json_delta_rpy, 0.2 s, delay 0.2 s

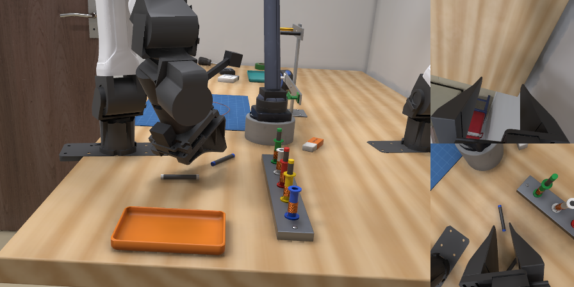R 145 -134 40, -34 39 -86, 74 68 2, 27. L 400 296 125, 1 -3 -100, 8 100 -2, 75. Camera 842 -249 281, -93 15 -32, 15 99 4

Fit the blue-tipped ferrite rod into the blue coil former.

{"right": {"position": {"x": -0.6, "y": -1.5, "z": -10.3}, "rotation": {"roll": 0.1, "pitch": 0.1, "yaw": -0.2}}}
